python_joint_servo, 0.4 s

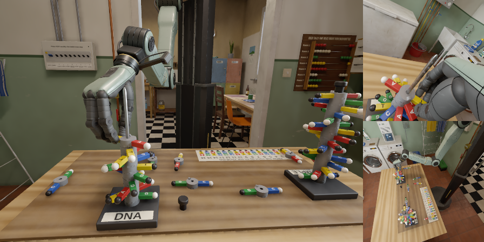R joints -39 17 99 -11 -77 25, 570 379 200, 2 11 -99, 96 26 5, 11, tips 19 40 149, 31 71 150, 8 70 150, -13 49 74. Torso joints 831. Base. Camera 742 772 342, -68 -69 -26, -72 70 1
arm.servo_j([-0.683, 0.295, 1.720, -0.192, -1.338, 0.432])
arm.gripper.move(0.011)
arm.move_thumb(0.019, 0.040, 0.149)
arm.move_index(0.031, 0.071, 0.150)
arm.move_middle(0.008, 0.070, 0.150)
arm.move_ring(-0.013, 0.049, 0.074)
torso.move(0.831)
base.move(0.000, 0.000, 0.000)

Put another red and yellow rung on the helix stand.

arm.servo_j([-0.683, 0.296, 1.722, -0.192, -1.341, 0.432])
arm.gripper.move(0.014)
arm.move_thumb(0.019, 0.039, 0.149)
arm.move_index(0.031, 0.072, 0.150)
arm.move_middle(0.008, 0.071, 0.150)
arm.move_ring(-0.013, 0.050, 0.072)
